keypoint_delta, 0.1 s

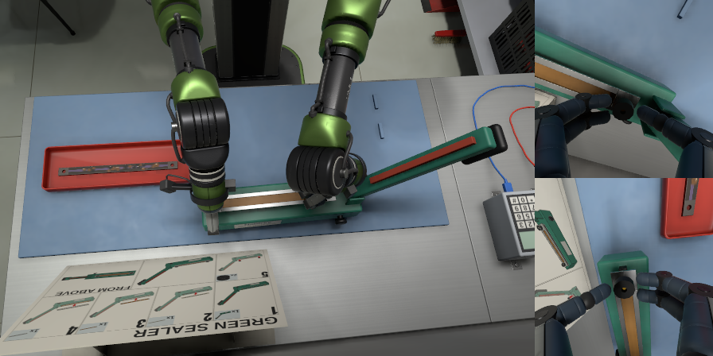R -58 804 211, 0 100 0, -8 0 100, 30, tips 0 -24 129, 12 23 130, -12 23 130. L 178 804 239, 0 100 0, 90 0 43, 31, tips 0 25 129, 12 -23 131, -12 -23 130. Base. Camera 1756, 6 95 32, 100 -6 0

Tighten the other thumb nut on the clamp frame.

R500500500500500505501500496t500500500i500500500m500500500 L500500500496500498504500501t500501500i500500500m500500500 B500500500
